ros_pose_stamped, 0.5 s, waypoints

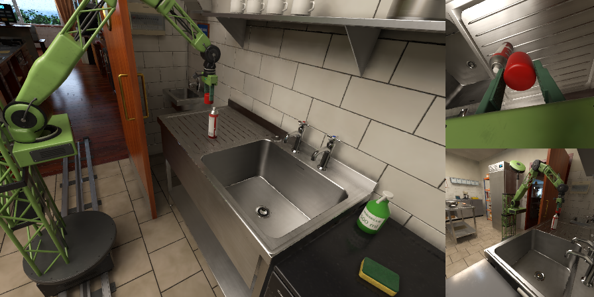R 871 -176 229, 0 0 -100, 11 99 0, 53. Base. Camera 229 -1174 622, 52 67 -52, 81 -58 7
pose: {position: {x: 0.8713, y: -0.1762, z: 0.2289}, orientation: {x: 0.056, y: 0.998, z: 0.002, w: 0.002}}
gripper: {position: 0.0525}
base: {forward: 0.0000, left: 0.0000, turn_left: 0.000}

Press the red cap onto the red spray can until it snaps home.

pose: {position: {x: 0.8713, y: -0.2353, z: 0.2304}, orientation: {x: 0.056, y: 0.998, z: -0.001, w: 0.001}}
gripper: {position: 0.0469}
